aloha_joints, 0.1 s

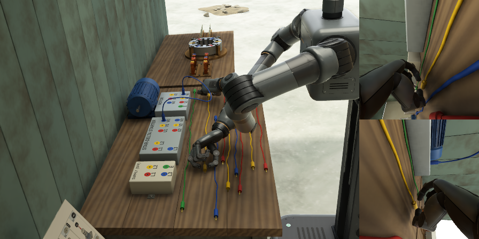R joints 16 64 -59 113 -17 -90 63, 500 -382 20, 6 -77 -64, 97 -10 21, 10, tips 17 28 108, 26 65 109, 6 44 75, -13 41 67. L joints 76 43 -117 114 33 -112 105, 486 227 17, -5 76 -64, -95 -23 -20, 10, tips 17 -28 108, 26 -65 109, 6 -44 75, -13 -40 67. Torso joints 652. Base. Camera 358 1354 814, 15 -87 -47, -99 -12 -10
[1.325, 0.757, -2.042, 1.992, 0.584, -1.949, 1.830, 0.10, 0.017, -0.028, 0.108, 0.026, -0.065, 0.109, 0.006, -0.044, 0.075, -0.013, -0.040, 0.067, 0.285, 1.124, -1.032, 1.973, -0.302, -1.569, 1.098, 0.11, 0.017, 0.028, 0.108, 0.026, 0.065, 0.109, 0.006, 0.044, 0.075, -0.013, 0.041, 0.067, 0.652, 0.000, 0.000, 0.000]

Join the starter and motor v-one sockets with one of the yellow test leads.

[1.322, 0.734, -2.063, 1.966, 0.588, -1.931, 1.848, 0.11, 0.017, -0.028, 0.108, 0.025, -0.065, 0.109, 0.006, -0.044, 0.075, -0.013, -0.041, 0.067, 0.299, 1.116, -1.065, 1.942, -0.308, -1.556, 1.126, 0.10, 0.017, 0.027, 0.108, 0.025, 0.064, 0.109, 0.006, 0.043, 0.075, -0.013, 0.041, 0.067, 0.650, 0.000, 0.000, 0.000]
